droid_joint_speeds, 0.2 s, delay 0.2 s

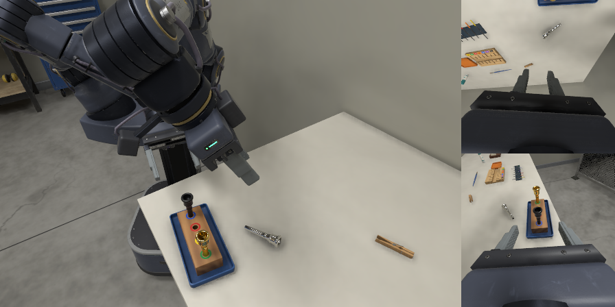R joints -27 62 32 115 44 -67 127, 436 175 116, 80 37 -47, 42 -91 0, 84. L joints -12 54 -25 33 -30 102 100, 605 336 270, -17 47 -86, -95 -30 2, 38. Torso joints 485. Camera 923 344 544, -78 -7 -62, -5 100 -5

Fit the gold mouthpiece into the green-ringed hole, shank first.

done
